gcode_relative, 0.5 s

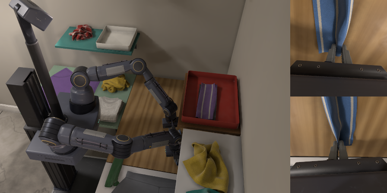R 659 -40 788, 11 2 -99, 98 16 11, 3. L 614 180 764, 11 2 -99, -98 -17 -11, 15. Base. Camera 647 -918 2154, -13 70 -70, 99 16 -2

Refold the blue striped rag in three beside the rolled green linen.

T1 G91 G1 X0.0 Y0.0 Z0.0 A0.0 B0.0 C0.0 S1.0
T2 G91 G1 X2.8 Y0.8 Z1.4 A-0.3 B-0.2 C0.0 S8.8
